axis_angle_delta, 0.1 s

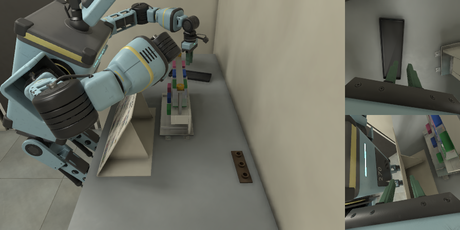R 352 -150 289, -41 57 -71, 87 0 -50, 39. L 554 355 114, 0 0 -100, -45 -89 0, 25. Base. Camera 459 -901 690, 0 80 -60, 100 0 0

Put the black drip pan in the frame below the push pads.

right position: 0.0 0.0 0.0
left position: 0.1 0.3 -1.0; rotation: 0.00 0.00 1.00 8.5
base: 0.0 0.0 0.0
